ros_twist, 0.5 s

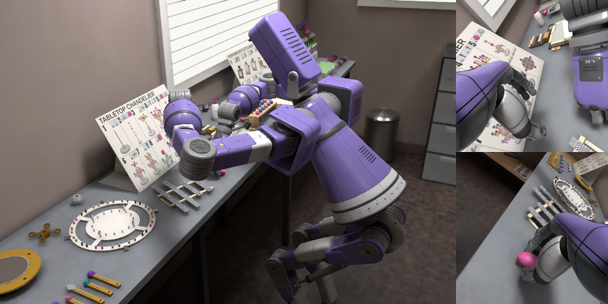R 385 150 23, 0 0 -100, -8 100 0, 21, tips 16 27 124, 24 63 126, 6 63 125, -10 40 59. L 471 227 153, 0 0 -100, -71 71 0, 54, tips 14 -12 125, 23 -81 126, 7 -81 125, -10 -40 66. Base. Camera -527 1295 827, 54 -71 -45, -80 -59 -3

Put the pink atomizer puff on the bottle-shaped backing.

right_twist: {linear: {x: 0.049, y: -0.068, z: 0.095}, angular: {x: 0.03, y: -0.05, z: -0.34}}
right_gripper: {position: 0.006}
right_thumb: {thumb_x: 0.000, thumb_y: 0.000, thumb_z: 0.000}
right_index: {index_x: 0.000, index_y: 0.000, index_z: 0.000}
right_middle: {middle_x: 0.000, middle_y: 0.000, middle_z: 0.000}
right_ring: {ring_x: 0.000, ring_y: 0.002, ring_z: -0.003}
left_twist: {linear: {x: 0.000, y: 0.000, z: 0.000}, angular: {x: 0.00, y: 0.00, z: 0.00}}
left_gripper: {position: 0.054}
left_thumb: {thumb_x: 0.000, thumb_y: 0.000, thumb_z: 0.000}
left_index: {index_x: 0.000, index_y: 0.000, index_z: 0.000}
left_middle: {middle_x: 0.000, middle_y: 0.000, middle_z: 0.000}
left_ring: {ring_x: 0.000, ring_y: 0.000, ring_z: 0.000}
cmd_vel: {linear: {x: 0.000, y: 0.000}, angular: {z: 0.000}}
